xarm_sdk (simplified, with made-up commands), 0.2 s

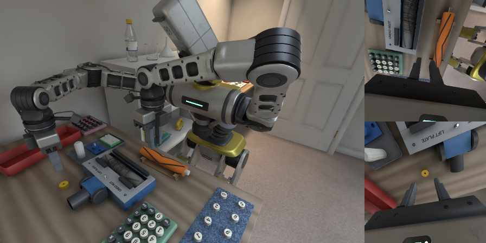R 525 -221 102, 0 1 -100, 14 99 1, 44. L 304 -15 154, 0 0 -100, -100 2 0, 22. Base. Camera 635 340 483, -71 -53 -47, -61 79 3
right.set_servo_cartesian([525.5, -221.3, 101.6, 179.6, 0.0, 172.1])
right.set_gripper_position(342)
left.set_servo_cartesian([304.0, -15.1, 154.4, 179.9, 0.1, -91.4])
left.set_gripper_position(167)
base.move(0.0, 0.0, 0.0)

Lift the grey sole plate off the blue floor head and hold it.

right.set_servo_cartesian([525.4, -221.4, 100.9, 179.6, 0.0, 172.1])
left.set_servo_cartesian([323.0, -60.4, 143.4, 180.1, -0.2, -91.4])
base.move(-0.1, 0.0, 0.0)
